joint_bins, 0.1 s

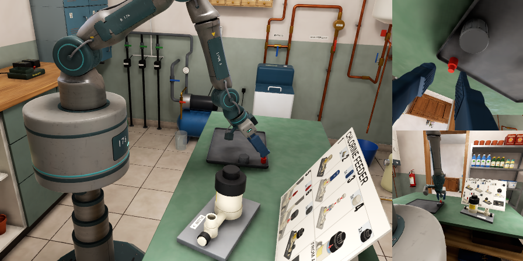R joints -5 51 112 -27 -21 12, 657 96 862, 56 21 -80, -37 93 -1, 39. Torso joints 262. Camera 576 -982 1386, -13 91 -40, 99 16 3

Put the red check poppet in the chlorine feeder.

128 131 124 127 129 129 110 128
